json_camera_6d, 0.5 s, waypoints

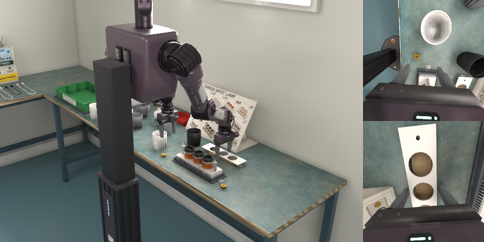R 223 172 2107, 0 92 40, -76 26 -60, 79. L -72 64 2088, 0 92 39, 76 -26 60, 71. Base. Camera 1018, 0 -92 -40
{"right": {"position": [0.223, 0.172, 2.107], "rotation": [0.654, 0.303, -0.694, -0.757, 0.257, -0.601], "gripper": 0.079}, "left": {"position": [-0.072, 0.064, 2.088], "rotation": [-0.655, -0.297, 0.695, 0.756, -0.256, 0.602], "gripper": 0.071}, "base": [0.000, 0.000, 0.000]}

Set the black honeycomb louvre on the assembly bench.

{"right": {"position": [0.220, 0.098, 2.072], "rotation": [0.654, 0.303, -0.694, -0.757, 0.257, -0.601], "gripper": 0.073}, "left": {"position": [-0.072, 0.064, 2.088], "rotation": [-0.655, -0.298, 0.695, 0.756, -0.256, 0.603], "gripper": 0.071}, "base": [0.000, 0.000, 0.000]}
